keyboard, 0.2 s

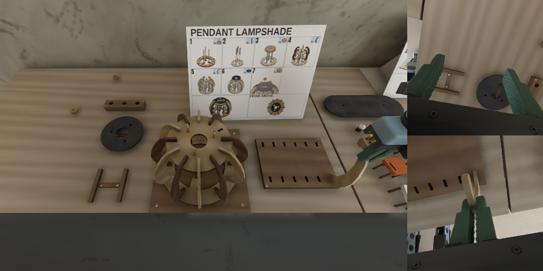R 379 373 185, 0 100 0, 100 0 0, 5. L -426 254 217, -21 98 -2, -5 1 100, 76. Base. Head 0 57. Camera 533, 0 84 54, 100 0 0

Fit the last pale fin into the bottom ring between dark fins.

R> r1 x5
